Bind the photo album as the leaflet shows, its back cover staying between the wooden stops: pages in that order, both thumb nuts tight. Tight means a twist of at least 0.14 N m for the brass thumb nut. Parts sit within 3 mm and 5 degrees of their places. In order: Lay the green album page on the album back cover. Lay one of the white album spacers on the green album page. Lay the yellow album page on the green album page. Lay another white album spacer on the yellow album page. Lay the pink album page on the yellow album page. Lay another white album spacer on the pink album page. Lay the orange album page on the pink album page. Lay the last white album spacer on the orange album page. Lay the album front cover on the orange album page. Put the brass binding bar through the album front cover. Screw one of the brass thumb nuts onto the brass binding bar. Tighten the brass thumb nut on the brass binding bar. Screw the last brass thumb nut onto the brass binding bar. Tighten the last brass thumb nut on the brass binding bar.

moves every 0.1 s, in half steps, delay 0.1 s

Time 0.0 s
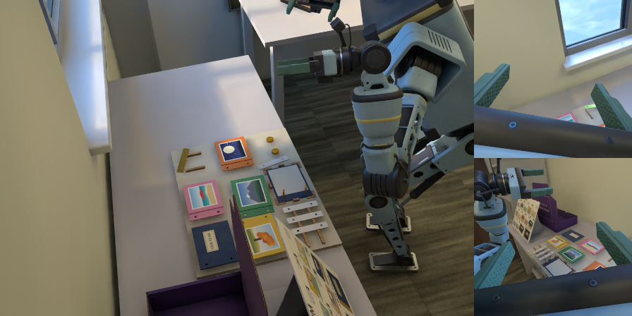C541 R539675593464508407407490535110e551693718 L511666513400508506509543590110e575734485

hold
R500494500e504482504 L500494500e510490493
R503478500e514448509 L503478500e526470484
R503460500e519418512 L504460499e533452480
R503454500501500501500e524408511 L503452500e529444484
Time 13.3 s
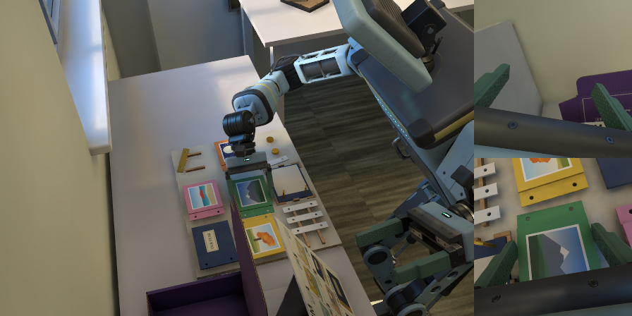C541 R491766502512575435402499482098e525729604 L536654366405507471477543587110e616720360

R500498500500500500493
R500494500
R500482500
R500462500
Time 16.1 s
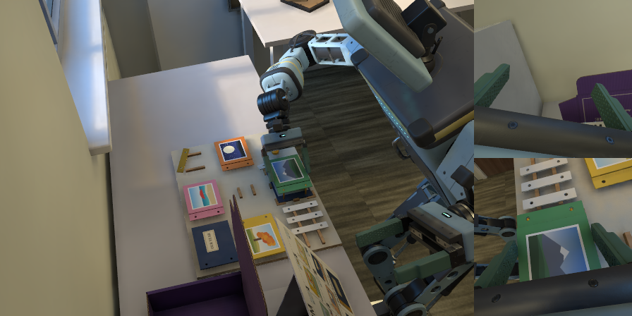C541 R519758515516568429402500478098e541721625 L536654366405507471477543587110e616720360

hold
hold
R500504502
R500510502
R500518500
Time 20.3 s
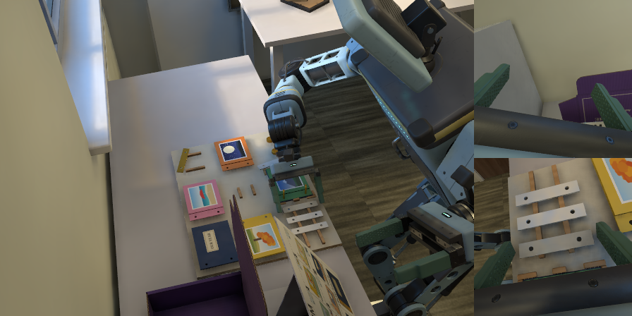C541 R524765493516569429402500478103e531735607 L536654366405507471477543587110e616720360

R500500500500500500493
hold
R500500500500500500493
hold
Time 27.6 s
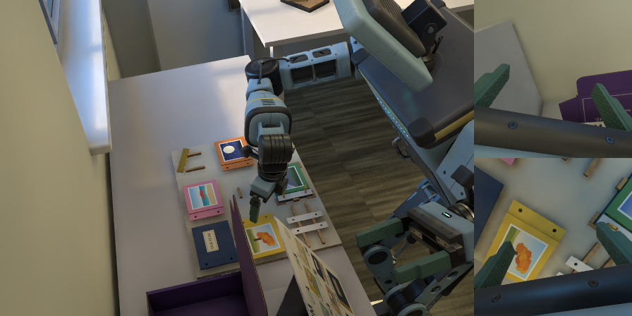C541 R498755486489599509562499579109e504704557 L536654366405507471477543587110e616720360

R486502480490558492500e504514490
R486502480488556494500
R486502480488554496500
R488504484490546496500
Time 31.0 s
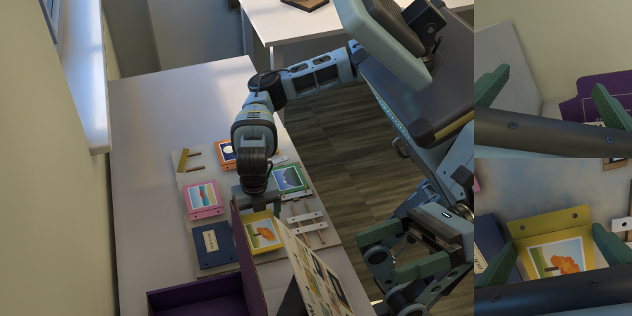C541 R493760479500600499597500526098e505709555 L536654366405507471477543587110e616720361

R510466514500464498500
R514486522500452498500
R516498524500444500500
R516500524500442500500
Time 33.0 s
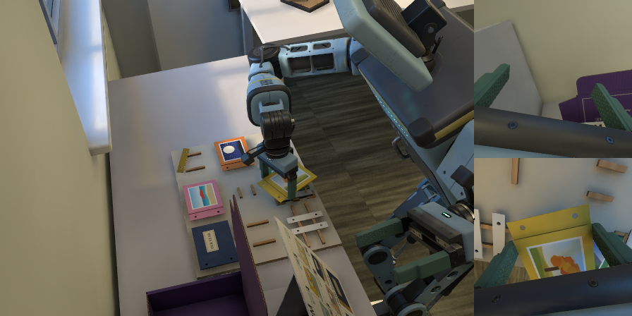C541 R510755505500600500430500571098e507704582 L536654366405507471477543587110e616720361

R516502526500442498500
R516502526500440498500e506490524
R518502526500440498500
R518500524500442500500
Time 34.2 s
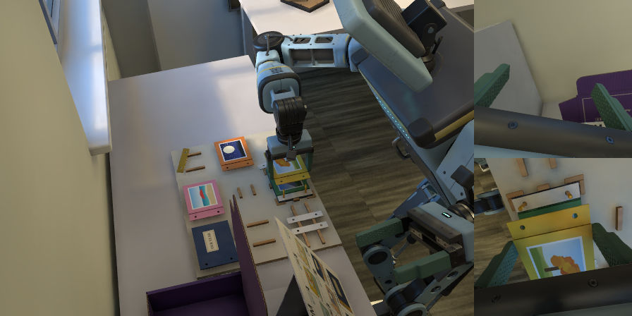C541 R518756517501600501402501478098e510702593 L536654366405507471477543587110e616720360

R500500500500500502500
hold
hold
R502500496498500500490
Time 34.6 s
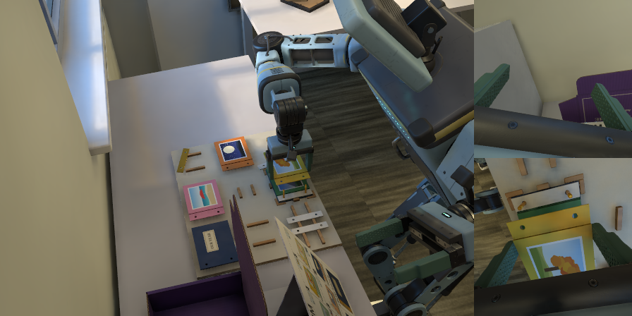C541 R518756517500600501402500478098e510702593 L536654366405507471477543587110e616720360

R502502492
R504506486
R504508482
R504510482
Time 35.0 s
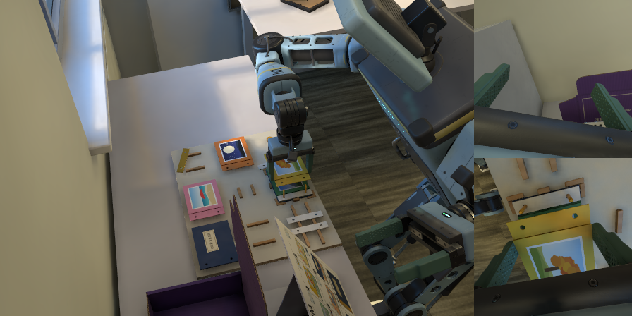C541 R519757515500600500402500478098e509703591 L536654366405507471477543587110e616720360

R502512486
R502512492
R500510498
R500506500
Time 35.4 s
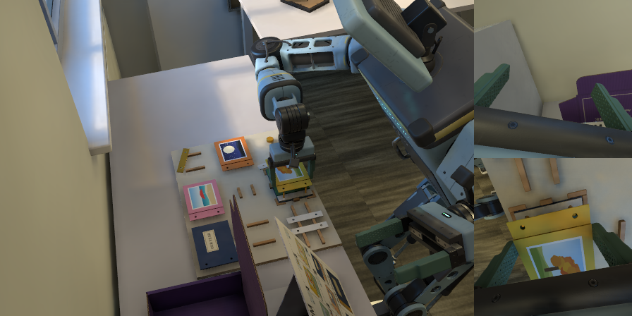C541 R519759513500600500402500478098e509705589 L536654366405507471477543587110e616720360

R500504500
hold
hold
hold
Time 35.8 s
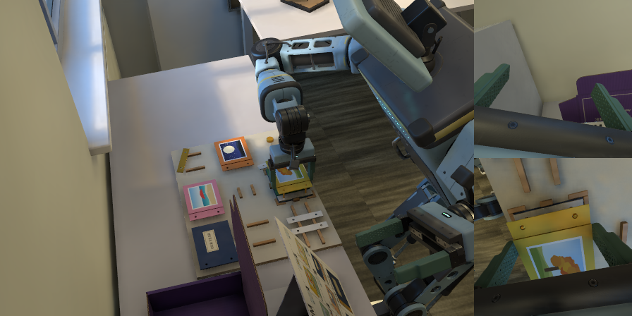C541 R519760513500600500402500478098e509705589 L536654366405507471477543587110e616720360

R500504500e498494500
R500508500
R500514500
R500522500
R500524500
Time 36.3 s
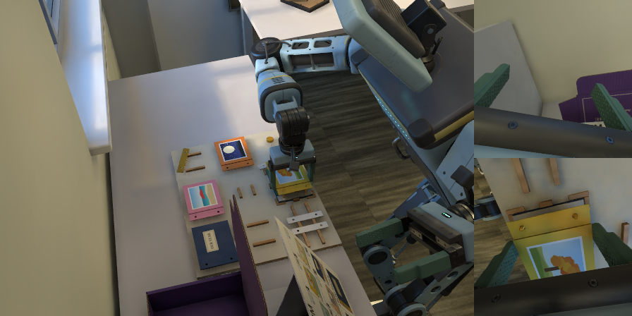C541 R519762513500600500402500478098e509706589 L536654366405507471477543587110e616720360

R500518500
R500512500
R500508500500500500510
R500504500500500500504
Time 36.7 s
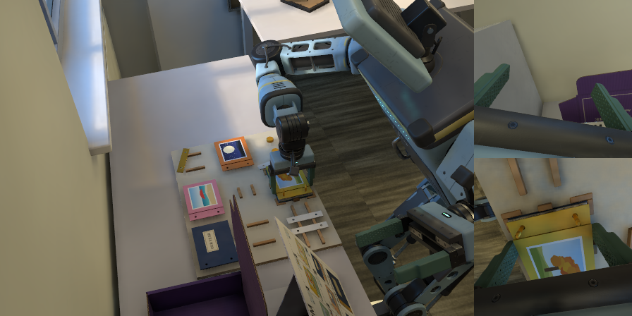C541 R519766513500600500402500478100e509708589 L536654366405507471477543587110e616720360

R500500500
R500492500
R500484500
R502468498498500500500
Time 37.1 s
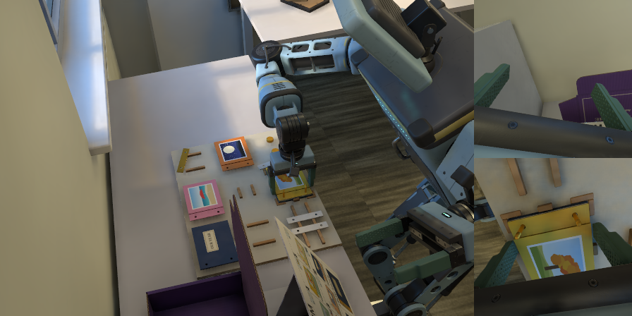C541 R519765513500600500402500478102e509707589 L536654366405507471477543587110e616720360

R502454492494500500506
R504452476486500498500
R507462458476500494509
R513480438462500489500
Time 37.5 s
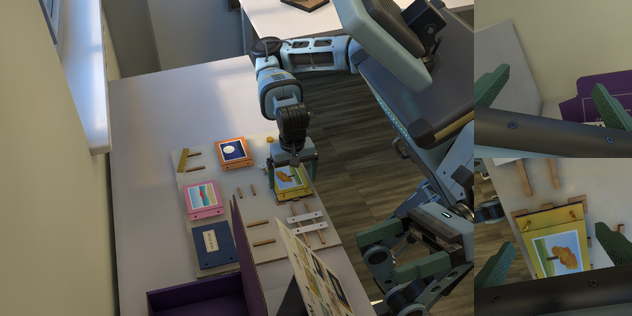C541 R520756509501600492402499478110e509704589 L536654366405507471477543587110e616720360

R517494422452500489500
R520500414448500489500e514542512
R518500412446500489500e516544510
R516500416446500489500
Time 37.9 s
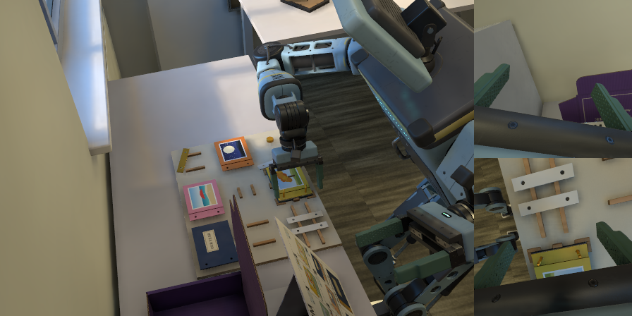C541 R524754493509591459402500478110e511712591 L536654366405507471477543587110e616720360

R517502422450500489500
R513500438460500491500
R509500454470500493500
R506500474482500496500
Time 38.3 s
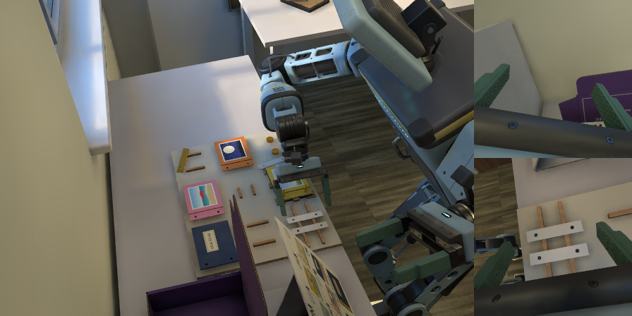C541 R527754478515573433402500478110e515723591 L536654366405507471477543587110e616720360

R502500490492500498500
hold
hold
hold
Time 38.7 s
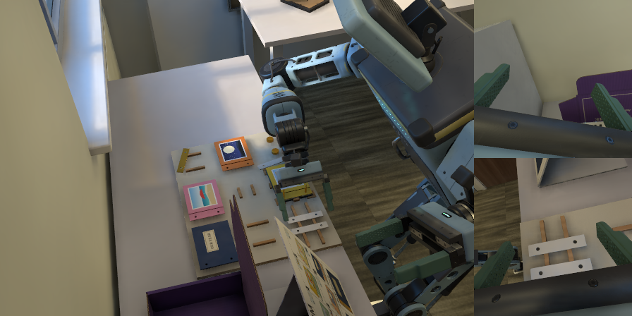C541 R527754476516568429402500478110e516724591 L536654366405507471477543587110e616720360

R502506498
R502512496
R504522494
R504530494
R504534494
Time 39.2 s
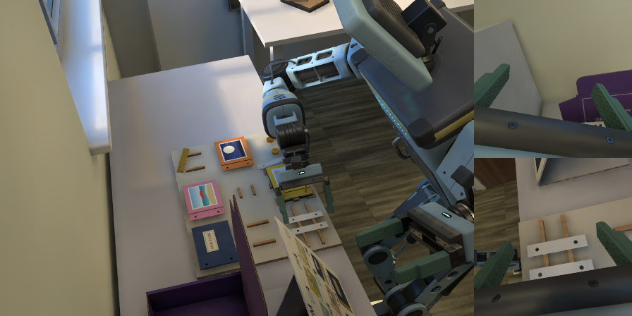C541 R528757475516568429402500478110e516726590 L536654366405507471477543587110e616720360

R504532494
R502526496
R502520498
R500514500
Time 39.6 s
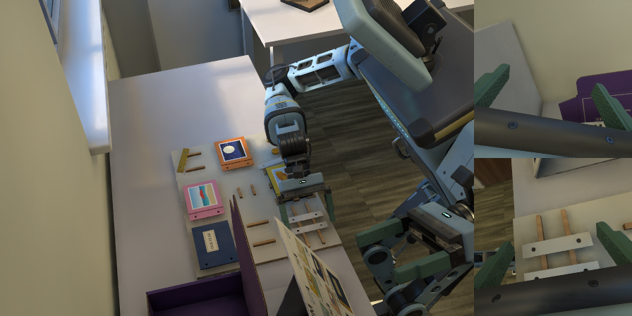C541 R528764474516568429402500478110e518729590 L536654366405507471477543587110e616720360

R500508500500500500493
hold
hold
R500500500500500500493
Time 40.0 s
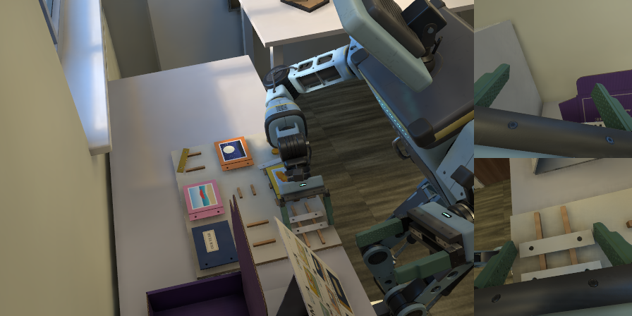C541 R528765474516568429402500478103e518730590 L536654366405507471477543587110e616720360

hold
R500500500500500500493
hold
hold
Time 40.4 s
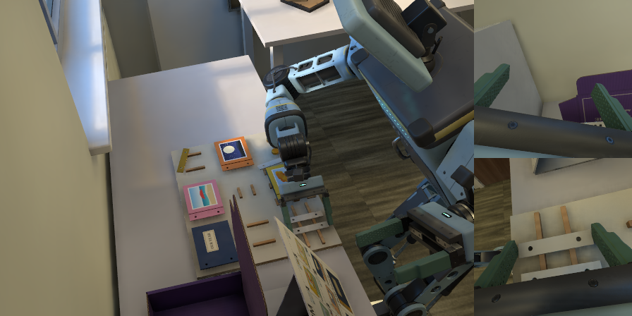C541 R528765474516568429402500478098e518730590 L536654366405507471477543587110e616720360

hold
R500496500
R500488500
R500474500e490482500
R498460502
R496450510
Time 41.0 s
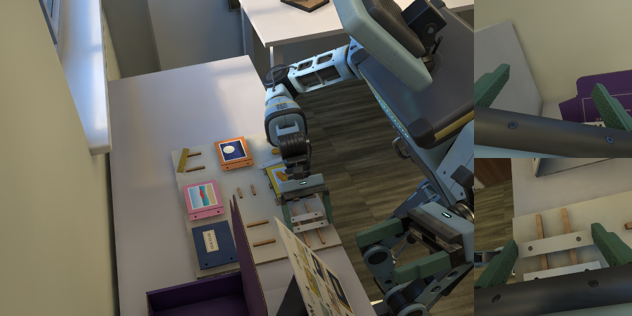C541 R528761474516568429402500478098e516727590 L536654366405507471477543587110e616720360

R494448524
R489464548
R485482570
R480498588
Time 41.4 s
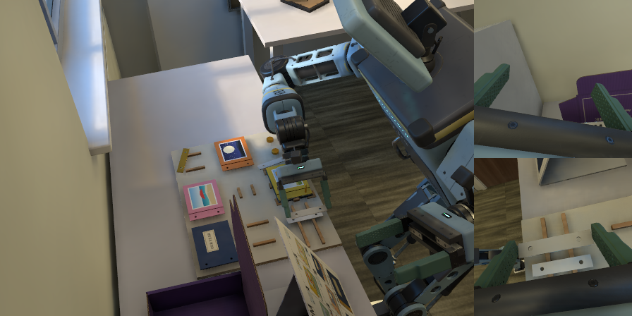C541 R526752481516568429402500478098e518721599 L536654366405507471477543587110e616720360

R478506596
R478510594e550466587
R480508588
R485506572
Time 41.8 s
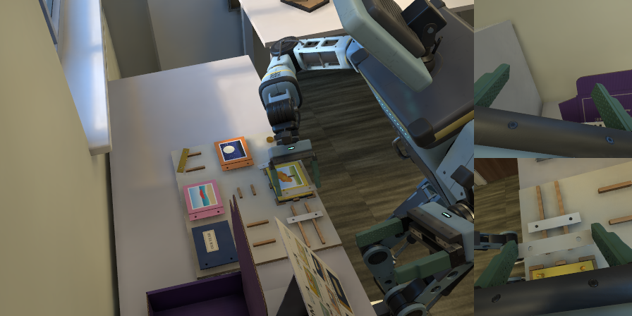C541 R522754501516568429402500478098e529715617 L536654366405507471477543587110e616720361

R489506552
R493504528
R496502512
hold
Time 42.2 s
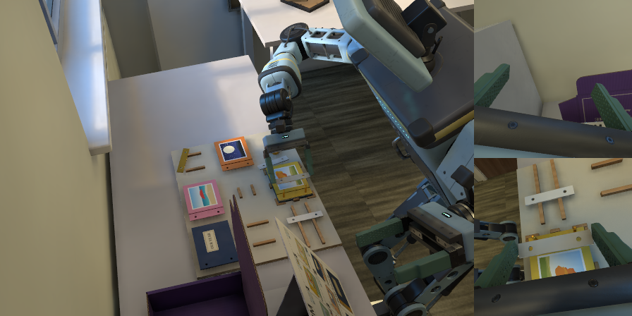C541 R520754510516568429402500478098e534712623 L536654366405507471477543587110e616720360

hold
hold
R502500496498500500490
R502502490
R504504482
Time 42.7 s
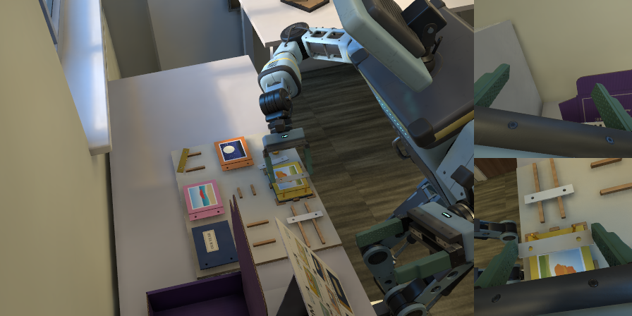C541 R520755510516568428402500478098e534713623 L536654366405507471477543587110e616720360

R506508478
R506510478498500500500
R504510482
R502510488
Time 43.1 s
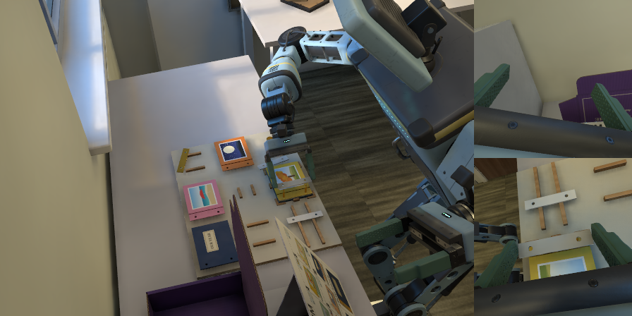C541 R521756506516567428402500478098e531716619 L536654366405507471477543587110e616720360

R500510496
R500508498
R500504500
R500502500
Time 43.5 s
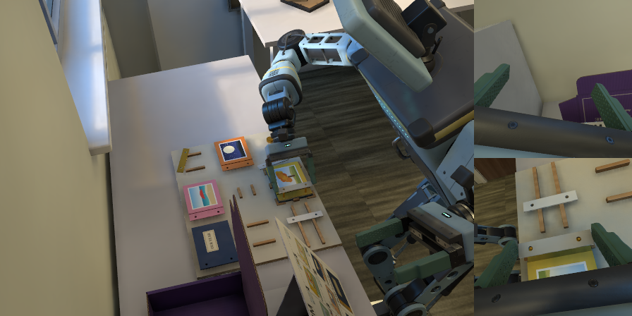C541 R521758505516567428402500478098e531716619 L536654366405507471477543587110e616720360

hold
hold
R500504500
R500508500
R500514500
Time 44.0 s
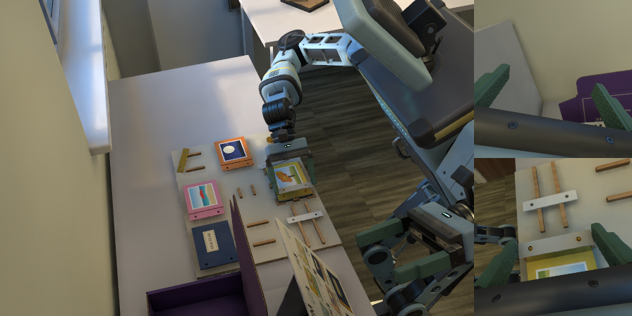C541 R521759505516567428402500478098e531717619 L536654366405507471477543587110e616720360

R500518500
R500518500
R500516500
R500512500
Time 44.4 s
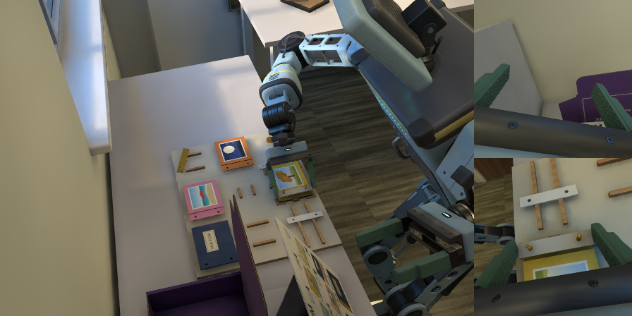C541 R521762505516567428402500478098e532718618 L536654366405507471477543587110e616720360

R500506500500500502510
R500502500500500502504
hold
R500492500
